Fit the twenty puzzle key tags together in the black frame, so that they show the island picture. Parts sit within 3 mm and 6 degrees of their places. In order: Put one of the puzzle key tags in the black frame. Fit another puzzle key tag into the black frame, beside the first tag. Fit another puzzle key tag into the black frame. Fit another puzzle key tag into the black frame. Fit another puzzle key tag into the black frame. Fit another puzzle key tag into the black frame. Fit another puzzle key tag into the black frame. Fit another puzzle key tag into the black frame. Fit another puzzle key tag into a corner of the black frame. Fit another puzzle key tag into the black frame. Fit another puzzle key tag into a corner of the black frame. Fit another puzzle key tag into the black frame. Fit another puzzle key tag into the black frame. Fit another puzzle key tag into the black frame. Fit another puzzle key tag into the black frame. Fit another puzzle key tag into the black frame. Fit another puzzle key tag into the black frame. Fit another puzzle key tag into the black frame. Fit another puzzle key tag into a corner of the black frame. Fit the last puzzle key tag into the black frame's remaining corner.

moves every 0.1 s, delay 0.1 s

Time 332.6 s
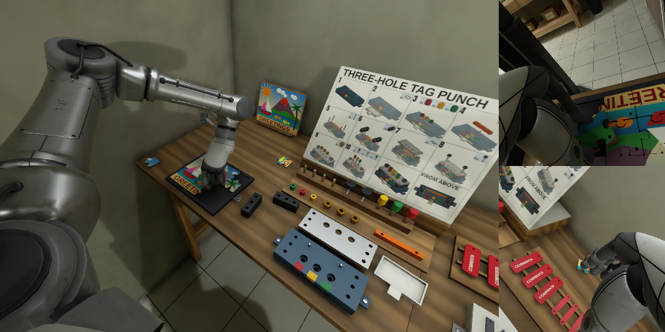C542 R645583271500600500534500594104t509490633i525612635m507613635r489613631e633515162 L473626372492600502529501596021t515476623i517426624m507452568r489453560e424537354 E528542

L505503493501521501500
L504503494501516500500
L501502496500509500500
hold
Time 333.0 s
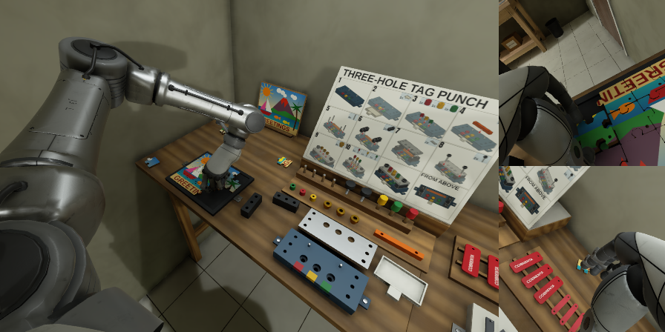C542 R645583271500600500534500594104t509490633i525612635m507613635r489613631e633515162 L475628369492600505557500582021t515476623i517426624m507452568r489453560e428537355 E528542

hold
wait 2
L499500500501500500500
L499500500502501501500
L499501499
